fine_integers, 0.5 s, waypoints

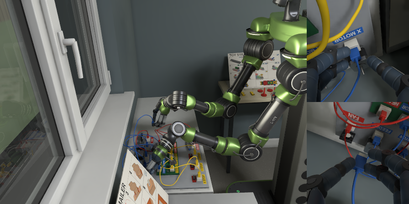R 677 -21 164, 50 -11 -86, -33 89 -31, 14, tips 0 -12 145, 12 23 146, -12 15 145. L 706 275 71, 52 7 -85, 36 89 29, 25, tips 0 22 145, 12 -19 146, -12 -21 148. Base. Camera 594 1196 877, 6 -90 -44, -100 -3 -8
67673,-2125,16393,-5585,25768,-2996,1367,0,-1195,14530,1151,2309,14641,-1152,1455,14467,70629,27495,7105,5918,25498,2668,2517,0,2230,14510,1152,-1914,14638,-1151,-2080,14761,0,0,0

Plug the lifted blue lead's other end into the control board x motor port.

67959,3607,15589,-5461,26154,-2061,0,0,641,13646,1152,2319,14635,-1151,-893,13299,60260,27956,15492,5036,25663,1103,2257,0,2044,14518,1151,-1903,14643,-1152,-1945,14648,-8,-8,1
